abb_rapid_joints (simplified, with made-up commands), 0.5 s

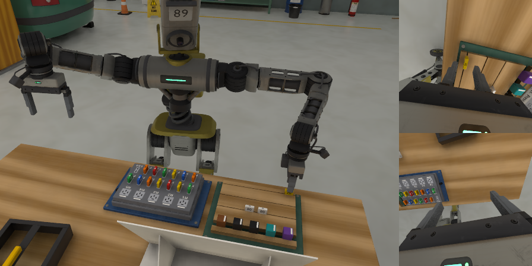R joints 128 62 -99 96 -69 112 -143, 400 -330 315, 0 0 -100, 0 -100 0, 110. L joints 64 90 -73 112 87 -82 106, 343 431 62, 0 0 -100, 99 -11 0, 37. Torso joints 425. Base. Camera 1177 208 790, -83 -9 -55, -12 99 1
T_ROB_R: MoveAbsJ [127.8,61.8,-99.5,96.3,-69.0,111.5,-142.8], v10, fine, tool0;
T_ROB_R: g_MoveTo 110.0;
T_ROB_L: MoveAbsJ [64.5,89.8,-73.4,111.6,86.6,-81.6,105.5], v10, fine, tool0;
T_ROB_L: g_MoveTo 36.9;
Set_torso [424.7];
Set_base [0.0,0.0,0.0];

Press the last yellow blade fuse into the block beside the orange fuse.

T_ROB_R: MoveAbsJ [127.8,61.8,-99.5,96.4,-69.0,111.6,-142.8], v10, fine, tool0;
T_ROB_L: MoveAbsJ [61.7,88.6,-75.3,110.3,84.6,-77.3,105.7], v60, fine, tool0;
